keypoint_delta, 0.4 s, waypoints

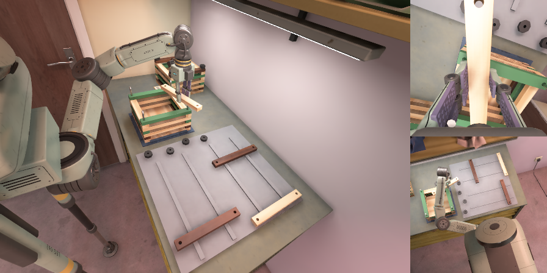R -56 462 725, 0 100 -1, -67 0 -74, 29. Base. Camera 674, 7 69 72, 100 -10 0

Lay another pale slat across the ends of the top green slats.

R479506599502500486498500519 B500500500
